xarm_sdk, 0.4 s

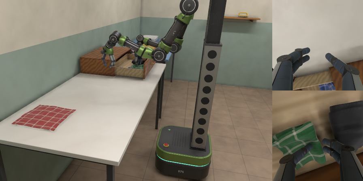R 519 -279 54, -3 -13 -99, -21 -97 13, 26, tips 0 -22 146, 12 21 147, -12 21 147. L 645 220 161, 0 0 -100, 93 -37 0, 41, tips 0 30 146, 12 -29 147, -12 -29 147. Base. Camera 46 1853 642, 21 -91 -37, -97 -23 3
right.set_servo_cartesian([518.7, -278.8, 53.9, 172.5, 0.0, -12.4])
right.set_gripper_position(176)
right.move_thumb(0.0, -22.2, 145.6)
right.move_index(11.5, 21.1, 146.6)
right.move_middle(-11.5, 21.0, 146.8)
left.set_servo_cartesian([644.9, 219.7, 160.6, 179.7, 0.0, 68.2])
left.set_gripper_position(279)
left.move_thumb(0.0, 29.8, 145.6)
left.move_index(11.5, -28.5, 146.7)
left.move_middle(-11.5, -28.8, 146.9)
base.move(0.0, 0.0, 0.0)

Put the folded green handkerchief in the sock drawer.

right.set_servo_cartesian([505.5, -271.6, 83.0, 175.2, 0.1, -8.5])
right.set_gripper_position(178)
right.move_thumb(0.0, -22.4, 145.5)
right.move_index(11.5, 21.2, 146.5)
right.move_middle(-11.5, 21.1, 146.7)
left.set_servo_cartesian([644.9, 219.9, 160.6, 179.7, 0.0, 68.2])
left.set_gripper_position(278)
left.move_thumb(0.0, 30.0, 145.6)
left.move_index(11.5, -28.7, 146.7)
left.move_middle(-11.5, -29.0, 146.9)
